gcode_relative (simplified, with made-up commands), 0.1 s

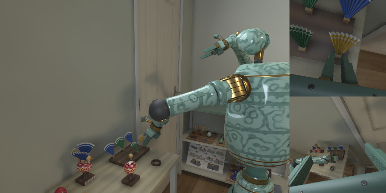R 421 -89 570, 52 75 -41, 67 -66 -34, 110. L 485 353 57, 46 18 -87, 37 -93 0, 14. Base. Camera -371 1037 585, 76 -61 -22, -62 -78 -1

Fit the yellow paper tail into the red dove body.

T2 G91 G1 X-0.6 Y1.2 Z10.6 A0.0 B0.0 C0.3 S0.0
